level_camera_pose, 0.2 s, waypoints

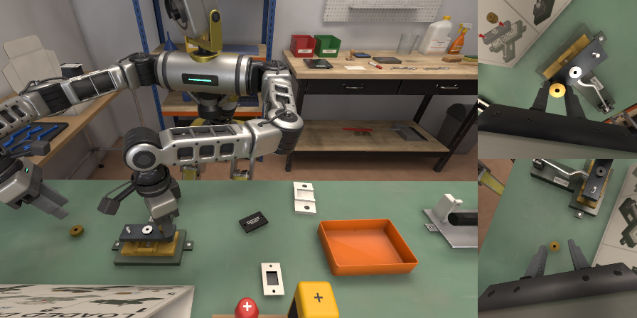R -406 415 364, 37 92 11, 54 -12 -83, 42. L -164 440 332, 0 100 0, -56 0 83, 29. Base. Camera 1384, 0 60 80, 100 0 0
R399604341537592511554488417042 L459610333500600500444500583029 B500500500

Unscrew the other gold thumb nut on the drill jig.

L459610333500600500411500546000
